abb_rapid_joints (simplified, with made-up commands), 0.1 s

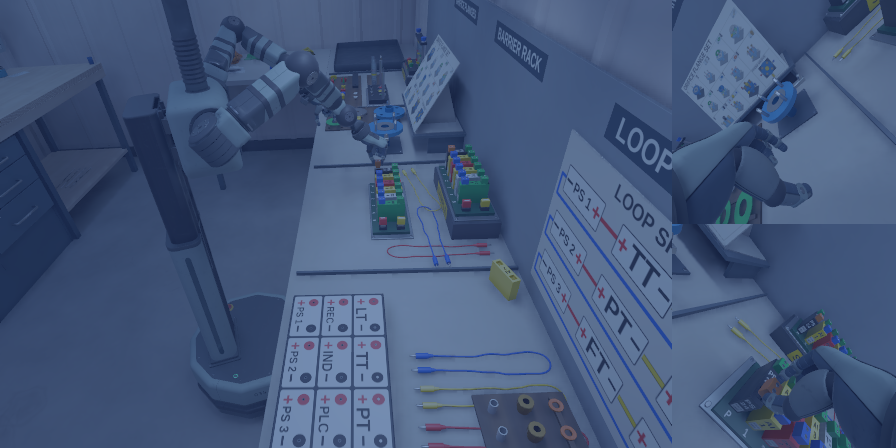R joints 120 -13 36 84 48 0 23, 583 -29 119, 2 -1 -100, 95 -31 3, 8, tips 15 24 104, 14 51 106, 5 38 53, -9 36 47. L joints 145 52 16 119 31 15 -39, 493 320 146, 0 0 -100, -100 -1 0, 33, tips 12 -8 104, 13 -70 105, 5 -36 63, -8 -34 55. Torso joints 787. Base. Camera 124 -1223 796, 19 78 -59, 96 -28 -7
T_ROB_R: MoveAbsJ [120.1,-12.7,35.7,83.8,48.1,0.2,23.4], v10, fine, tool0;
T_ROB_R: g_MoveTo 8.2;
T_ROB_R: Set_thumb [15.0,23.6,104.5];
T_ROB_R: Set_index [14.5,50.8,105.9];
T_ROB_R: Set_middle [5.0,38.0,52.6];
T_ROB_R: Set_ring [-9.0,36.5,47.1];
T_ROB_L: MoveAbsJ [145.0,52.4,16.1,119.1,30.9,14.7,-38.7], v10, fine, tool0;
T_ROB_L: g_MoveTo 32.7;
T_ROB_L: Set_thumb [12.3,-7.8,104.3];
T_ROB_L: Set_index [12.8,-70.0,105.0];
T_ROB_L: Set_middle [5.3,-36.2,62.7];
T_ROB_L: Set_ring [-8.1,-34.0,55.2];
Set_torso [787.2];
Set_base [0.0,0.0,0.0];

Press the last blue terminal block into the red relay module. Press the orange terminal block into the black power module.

T_ROB_R: MoveAbsJ [120.2,-12.6,35.7,84.1,48.1,0.3,23.5], v20, fine, tool0;
T_ROB_R: g_MoveTo 0.0;
T_ROB_R: Set_thumb [15.7,37.5,100.5];
T_ROB_R: Set_index [15.9,36.3,100.8];
T_ROB_R: Set_ring [-9.0,36.6,47.1];
T_ROB_L: MoveAbsJ [145.0,52.4,16.1,119.1,30.9,14.8,-38.7], v10, fine, tool0;
T_ROB_L: Set_thumb [12.9,-8.4,104.2];
T_ROB_L: Set_index [13.0,-69.5,105.1];
T_ROB_L: Set_middle [5.3,-36.2,62.1];
T_ROB_L: Set_ring [-8.1,-34.0,54.9];
Set_base [0.0,-0.1,0.0];
